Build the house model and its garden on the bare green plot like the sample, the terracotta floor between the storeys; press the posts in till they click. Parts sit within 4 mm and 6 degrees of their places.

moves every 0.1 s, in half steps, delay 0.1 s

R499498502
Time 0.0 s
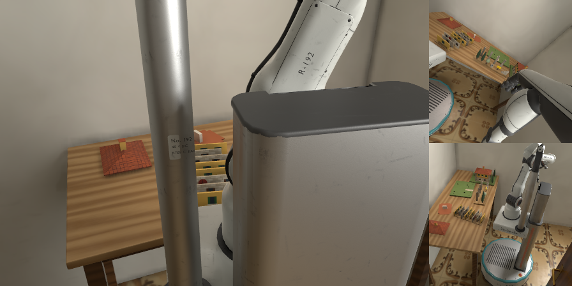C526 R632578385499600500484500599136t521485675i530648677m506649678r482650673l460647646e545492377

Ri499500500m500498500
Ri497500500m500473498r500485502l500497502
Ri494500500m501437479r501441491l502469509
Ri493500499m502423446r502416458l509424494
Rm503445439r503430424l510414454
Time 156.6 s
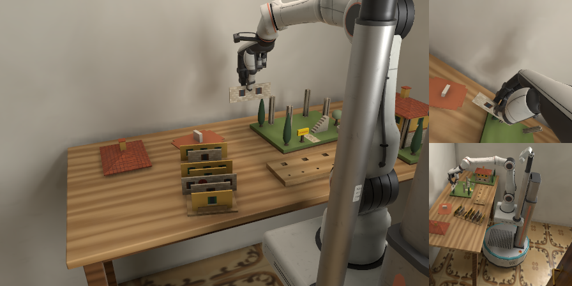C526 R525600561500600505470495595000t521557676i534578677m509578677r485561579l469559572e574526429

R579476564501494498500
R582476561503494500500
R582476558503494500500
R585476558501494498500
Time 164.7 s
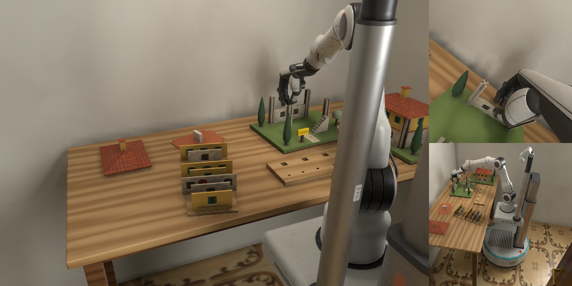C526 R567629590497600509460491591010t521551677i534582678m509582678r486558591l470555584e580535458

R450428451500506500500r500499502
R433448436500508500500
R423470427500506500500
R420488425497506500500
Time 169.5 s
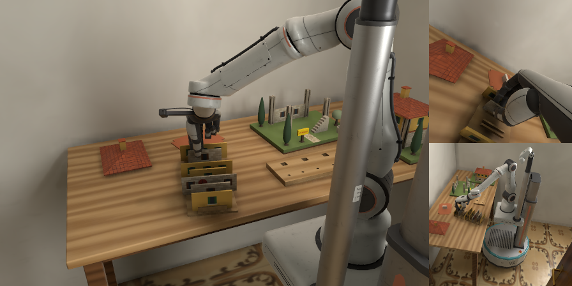C526 R478637506499600509489491599009t521551677i534582678m509582678r486557593l470555584e567526424

Rt500505500i500496500m500495500
hold
Rt500505500i500496500m500495500
Rt501500500i500495500m500501500
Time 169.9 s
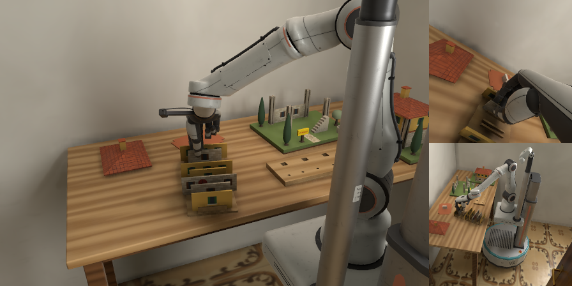C526 R478637506499600509489491599003t521554677i534579678m509578678r486557593l470555584e567526424

Rt500502499i499500500m500499499
Rt501508497i499498499m500497498r500500498l500500499
Rt501514496i499496498m500494498r500500496l501500496
Rt502516495i499493497m499493497r500500496
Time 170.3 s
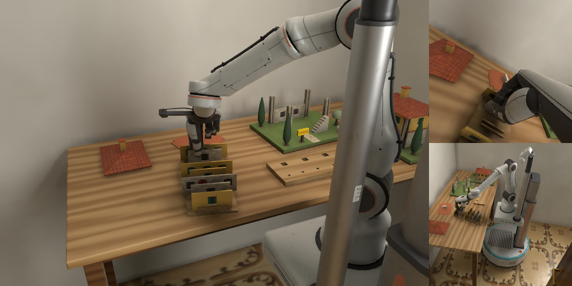C526 R478637506499600509490491599001t521556676i533578678m509578678r486557592l470555584e567526424

R502490501r500500496l501501496
R502478501r500500496l501501496
R502466501m500492497r500501496
R503458500r500501496l500501497
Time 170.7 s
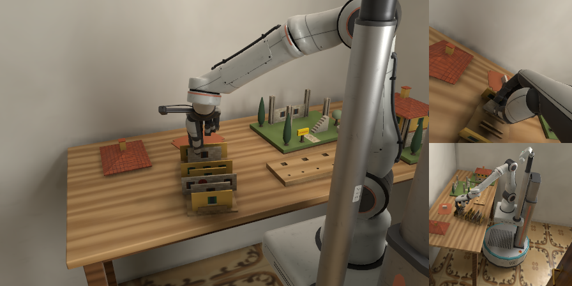C526 R478635506499600509489491599000t521557676i534578678m508578678r486557587l470556578e568526424

R513444509500504500500t501514495r500501496l500501497
R530428521500510500500
R549430535498514499500r499501497l500501497
R566442549498520499500
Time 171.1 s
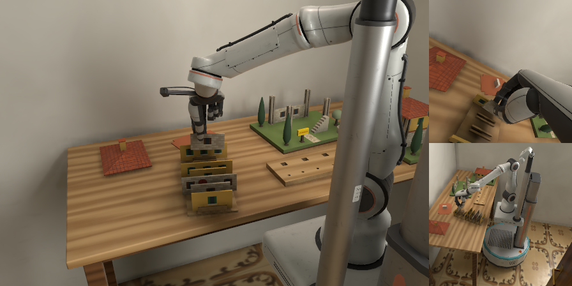C526 R482622510499600509494491599000t521556676i534578678m509578678r486558583l470558575e573526421

R577458557498524499500r499502498l500501498
R582470561498526499500
R584476562500526497500
R584478562501528498500r500502499l500501499
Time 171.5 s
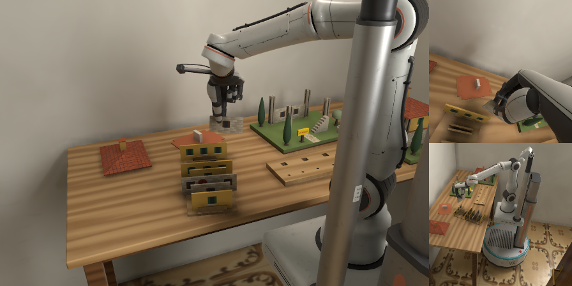C526 R499613522500600507512493599000t521556676i534578678m509578678r486559580l469559573e576525419

R585478561501528498500
R584478562500526497500
R584480562500528497500
R585480564500528497500
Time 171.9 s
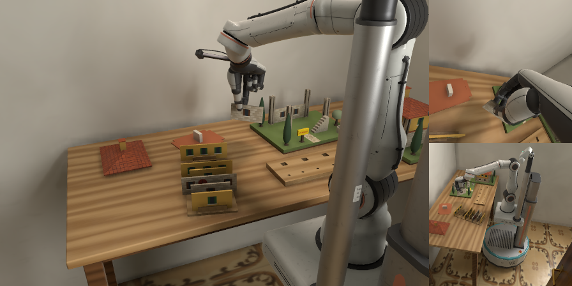C526 R517608536502600506532494595000t521556676i534578678m509578678r486561580l469560572e576525421

R584478562501526496500
R584478562501526496500
R584480562500528497500
R584480562501528498500
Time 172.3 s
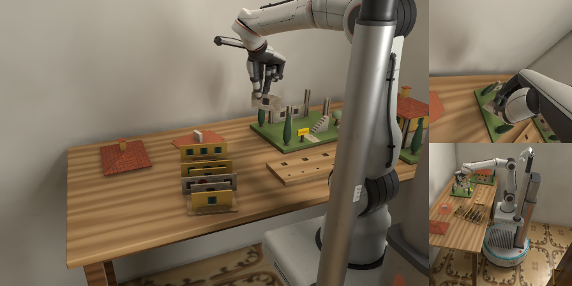C526 R535604549504600504550495587000t521556676i534578678m509577678r486561580l469560572e573526426

R585478564501528498500
R585478564500526497500
R584480562500526497500
R586478562500528497500
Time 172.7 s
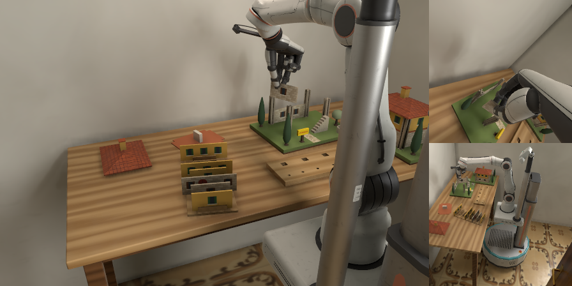C526 R553599563504600502566496575000t521556676i534578678m509577678r486561580l469560572e570527436

R586478562500528497500
R584478562500526497500
R584480562501526498500
R582480561501526498500
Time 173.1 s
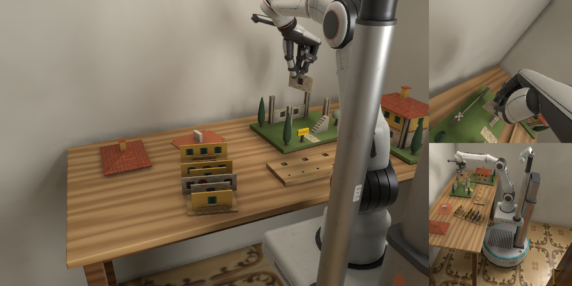C526 R572594577505600500580496559000t521556676i534578678m509577678r486561580l469560572e569532450

R582492558500526497500
R577508557500524497500
R560530544501518498500
R534546525501510498500
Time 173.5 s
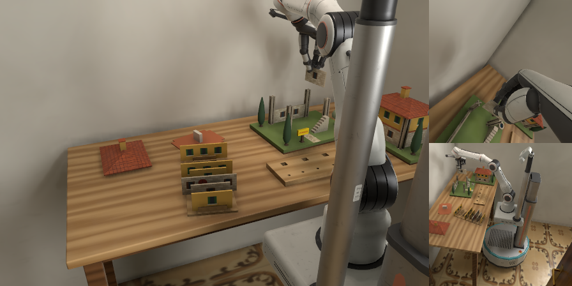C526 R589595590505600498590496543000t521556676i534578678m509578678r486561580l469560572e571541468

R512542508501504498500
R503530500
R500516497
R500504497501500498500
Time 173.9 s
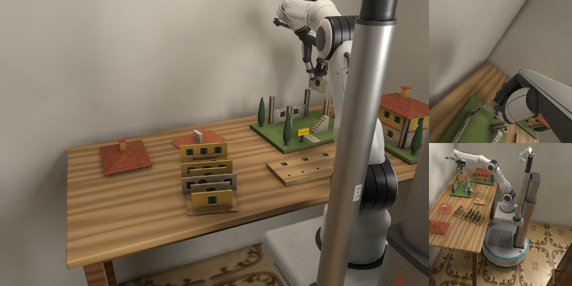C526 R592603592505600498591496540000t521556676i534578678m509577678r486561580l469560572e572544472

R498498499
hold
hold
hold
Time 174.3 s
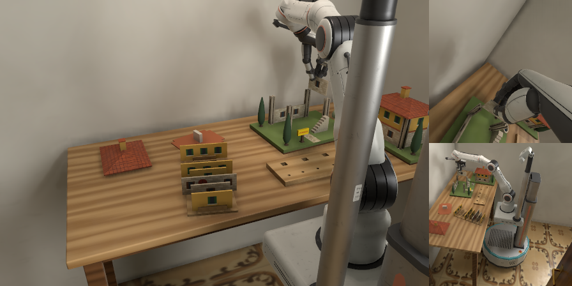C526 R592603592506600498591496540000t521556676i534578678m509577678r486561580l469560572e572543472

R500498497
R498498496
hold
hold
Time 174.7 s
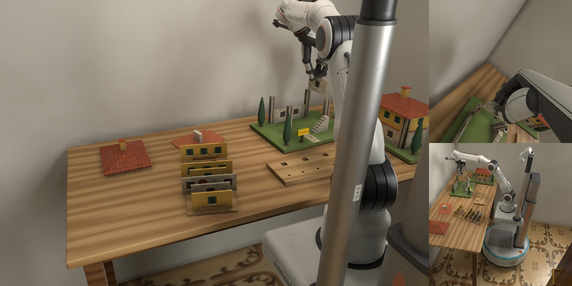C526 R592603592506600498591496540000t521556676i534578678m509577678r486561580l469560572e572543472

hold
Rt500513496m499492496l501499502
hold
hold
Rt501514495l501499501
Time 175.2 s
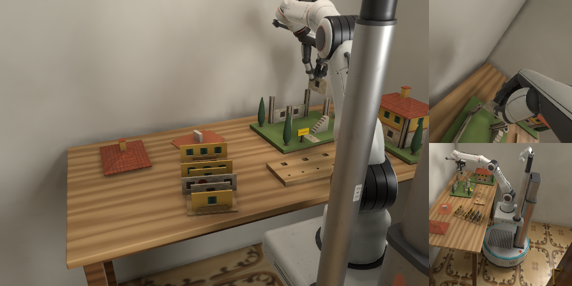C526 R592603592506600498591496540000t521556676i534578677m509577678r486561580l469558574e572543472

Rl501499501
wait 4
R501498498500498497500
R501500498498498496500
R500504497498498496500
R500506497500498497500
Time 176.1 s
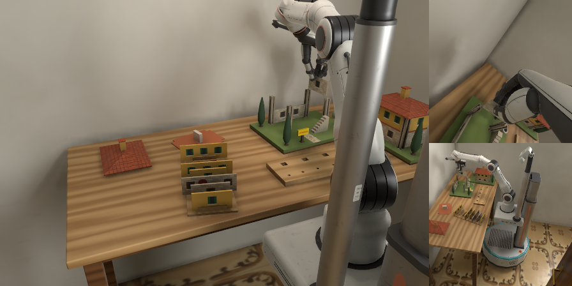C526 R592604592507600498591494541000t521556676i534578677m509577678r486561580l469558574e571543472

R500506497500498497500
R500506500
R500506500
R498504499
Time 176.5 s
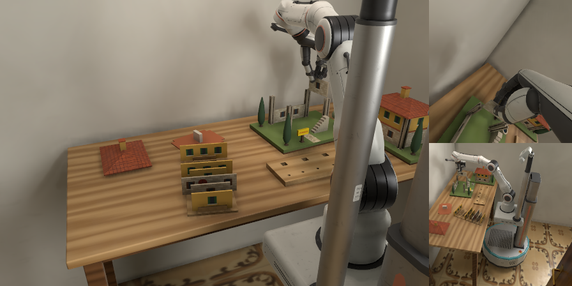C526 R592605592509600497590493542000t521556676i534578677m509577678r486561580l469558574e571543472

R500504497502500501500
R500504497
R501502496503500500500
R501502496504500501500
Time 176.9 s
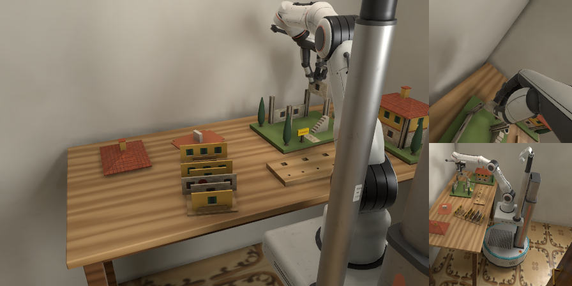C526 R592607592509600498590493542000t521556676i534578677m509577678r486561580l469558574e571543472

hold
hold
hold
R500508497502498501500
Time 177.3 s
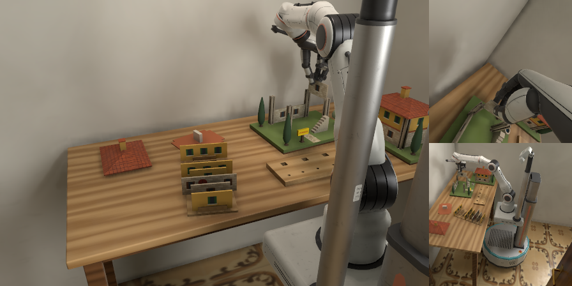C526 R592607592508600499590493542000t521556676i534578677m509577678r486561580l469558574e571542470

R500518494504498501500
R500530494504498501500
R500540497
R501550498
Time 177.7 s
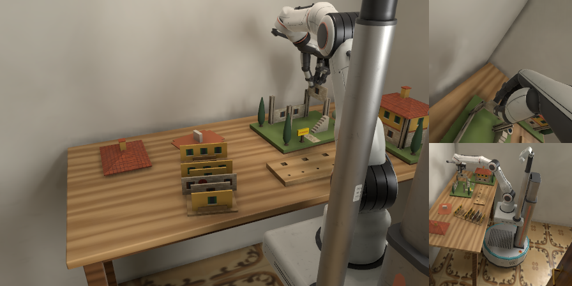C526 R592611591508600501590493543000t521556676i534578677m509577678r486561580l469558574e572541469

R501556498
R500556497
R500556497
R500550497
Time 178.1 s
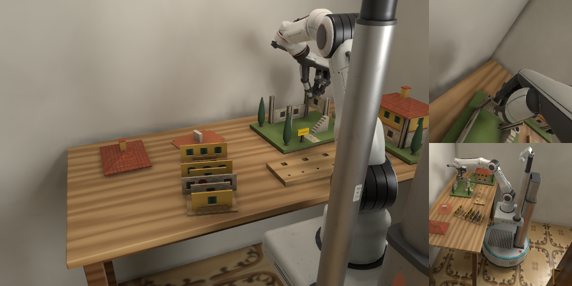C526 R592624591507600501590493543000t521556676i534578678m509577678r486561580l469558574e571542470

R500542497
R500528497
R500518497
R500508497
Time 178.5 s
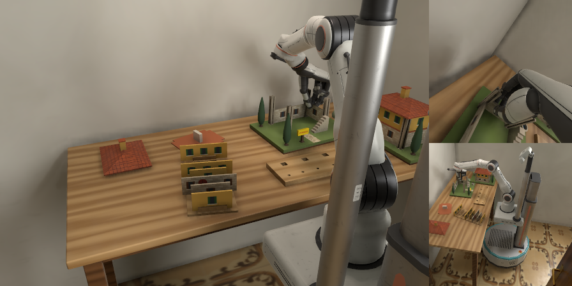C526 R592633591507600501590493544000t521556676i534578678m509577678r486561580l469558574e571543472

R500504497
R500502500
hold
hold
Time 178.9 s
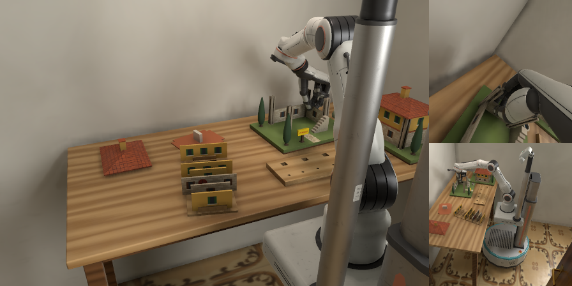C526 R592635591507600502590493544000t521556676i534578678m509577678r486561580l469558574e571544472

R500496497
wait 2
Rt500507498i499497499m500496498l500499501
Rt500499500i500499500m500499500l500500501
Ri500501500m500501500l500501500
Rt500499500i500502500m500502500l500501500
Rt500498500i500502500m500502500
Ri500502500m500502500
hold
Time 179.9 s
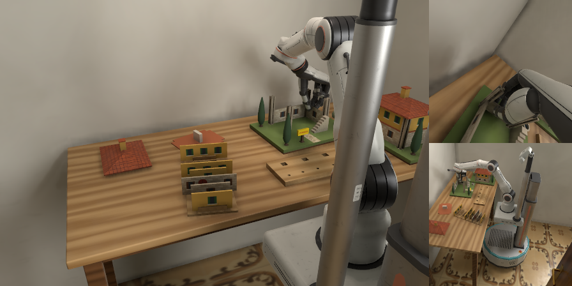C526 R592635591507600502590493544005t521554677i534581678m509580678r486561580l468558574e571544472

Rt500498500m500502500r500498503l501499503
Rr500497505l501498505
Rr500495506l501500505
Rr500498508l500501504
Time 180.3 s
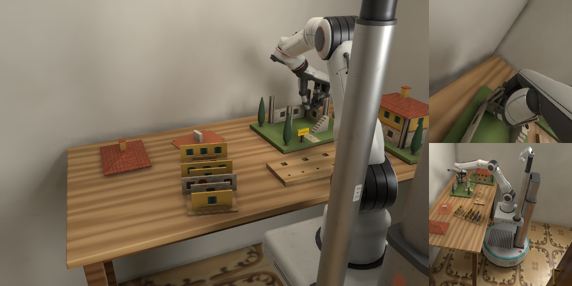C526 R592635591507600502590493544009t521552677i534582678m509582678r486559584l469557578e571544472

Rl500501504
R501488498r500501505
R500468497r500500503
R500442497r500500503l501499501
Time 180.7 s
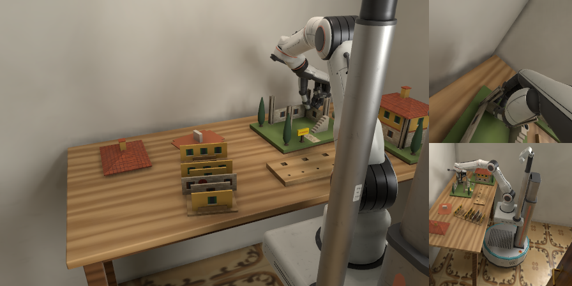C526 R592633591508600502590493544009t521551677i534582678m509582678r486557591l469558582e571544472

R500420497
R495406496l501499501
R485398492500498500500
R459408486500492500500l501499501
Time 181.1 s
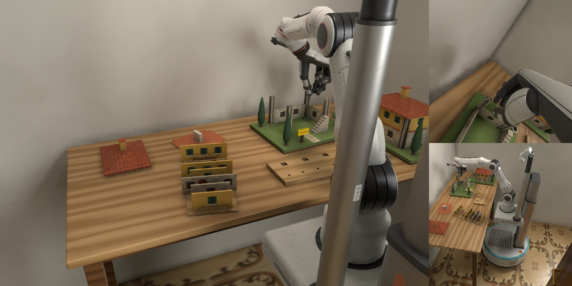C526 R591616591507600502590492544009t521551677i534582678m509582678r486557594l469557583e571541469

R429438475500488500500
R407464466500486500500
R400486460498484499500l500499501
R396500454499482502500
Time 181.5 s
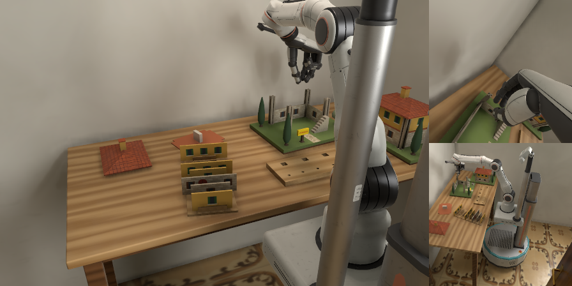C526 R575603585508600503585492552009t521551677i534582678m509582678r486557594l470556584e568537462

R400506450499482502500
R403508447499482502500
R406508444499482502500
R408508441500482503500
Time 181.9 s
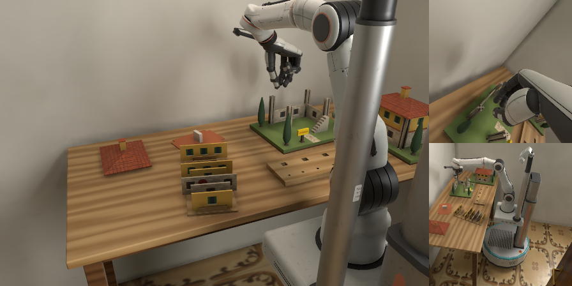C526 R552605575508600504577492563009t521551677i534582678m509582678r486557594l470555585e564533453

R411508435500482503500
R413508432499480502500
R416510429499480502500
R419510426499480502500
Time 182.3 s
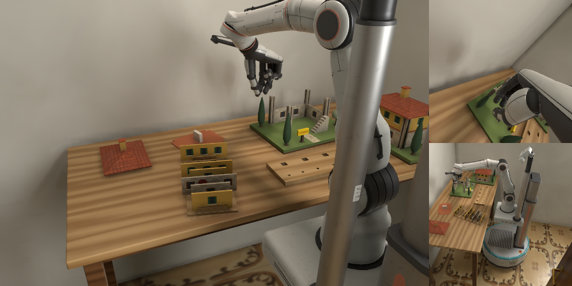C526 R532607561507600506567491573009t521551677i534582678m509582678r486557594l470555585e563530443

R421508423499480502500
R425508419499480502500
R429508417499480502500
R433510415499480502500
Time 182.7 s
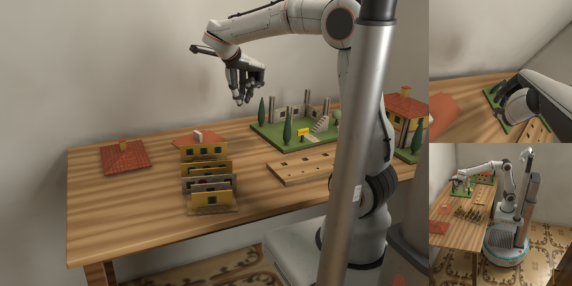C526 R515609543506600507555490583009t521551677i534582678m509582678r486557594l470555585e564528434

R436510409497480503500
R440510405497480503500
R444510406497478503500
R450510403499478502500
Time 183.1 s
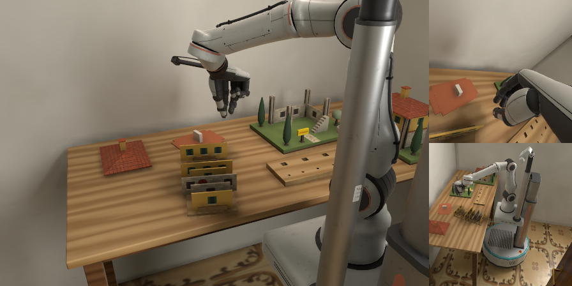C526 R500611524505599509542490590009t521551677i534582678m509582678r486557594l470555585e568526426

R454510398499478502500
R458512397496478502500
R462512398496476502500
R469512396496476502500
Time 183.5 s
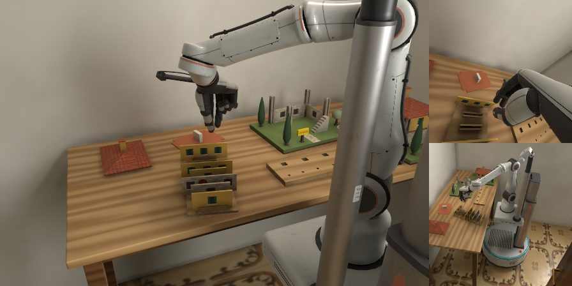C526 R490614501503599510526490596009t521551677i534582678m509582678r486557594l470555585e574526420

R475512395497476500500
R480512392497474500500
R484512390496474502500
R490518393496474502500
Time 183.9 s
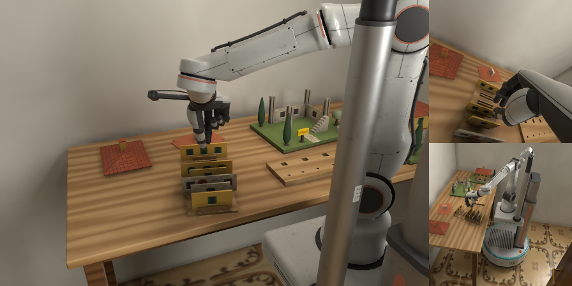C526 R484617478502599511507489599009t521551677i534582678m509582678r486557594l470555585e582526418

R496530401496474502500
R502540422496480502500
R502548452496488502500
R501544477497494500500
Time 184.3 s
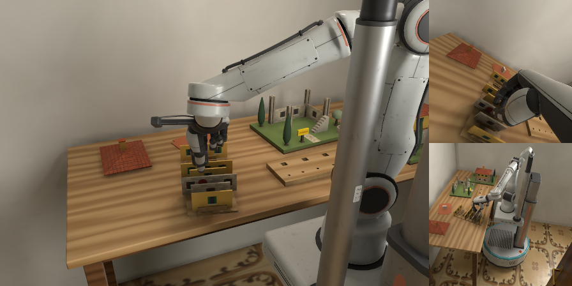C526 R483624459499599511491489599009t521551677i534582678m509582678r486557594l470555585e588526418

R502532491496498499500
R503518497
R503510500
R502504501
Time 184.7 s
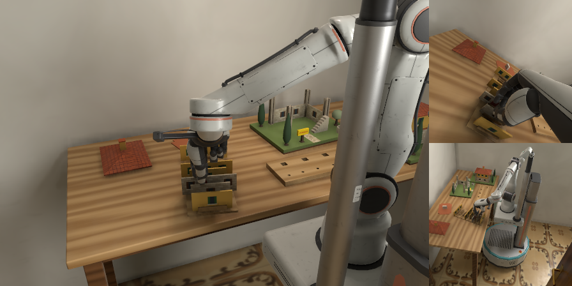C526 R483630456499600509490491599009t521551677i534582678m509582678r486557594l470555585e586526419

hold
hold
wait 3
R503500503
hold
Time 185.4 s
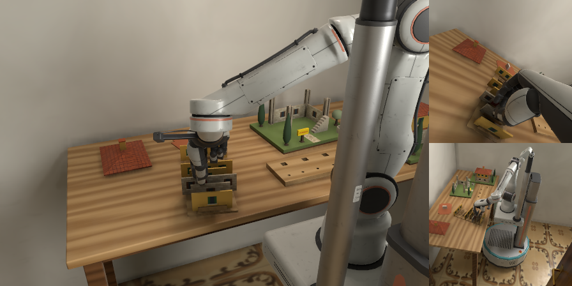C526 R483631456499600509489491599009t521551677i534582678m509582678r486557594l470555585e586526419

hold
hold
R503514503
R503530503500498503500
R503532503
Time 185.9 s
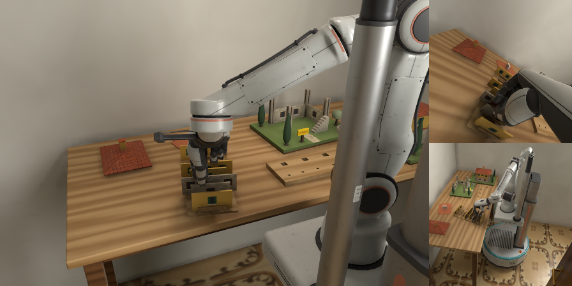C526 R483632457499600509489491599009t521551677i534582678m509582678r486557594l470555585e586526419

R503524503
R502512501500500500500
hold
hold
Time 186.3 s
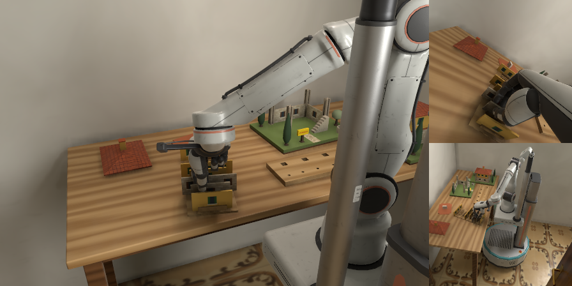C526 R483637457498600509489491599009t521551677i534582678m509582678r486557594l470555585e584526419

Rt500501500i500499500m500499500
Rt500505500i500495500m500495500
hold
Rt500505500i500495500m500495500
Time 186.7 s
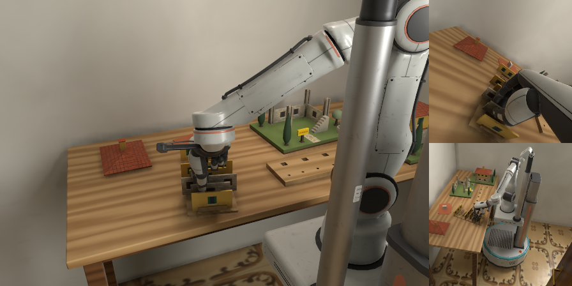C526 R483637457498600509489490599006t521553677i534580678m509580678r486557594l470555585e584526419

Rt500501500i499499500m500499500
Rt501507498i499497499m500498499r500500498l500501498
Rt502513495i498495497m499495497r500500496l501501496
Rt502516494i498493497m499493496r500500496
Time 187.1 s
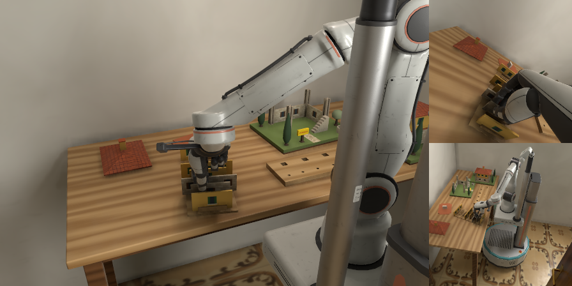C526 R483637457498600509489490599002t521554677i534578678m509578678r486557594l470555584e584526419

Rr500500496l501501496
R502492501i499493498r500500496l501501496
R502480501r500500496
R502466501r500501496l500501497
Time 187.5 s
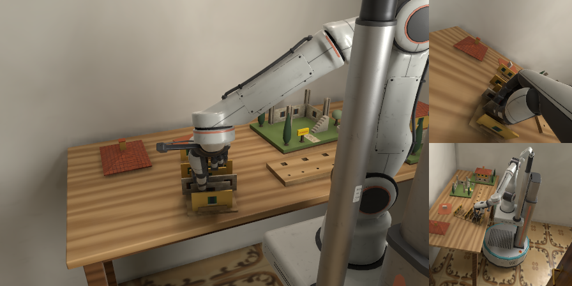C526 R483637457498600509489491599000t521556676i533577678m509577677r486557588l470557579e584526419

R503458503r500501496l500501497
R501442514500504500500
R501426533500510500500r499501496l500501497
R504426556498518499500
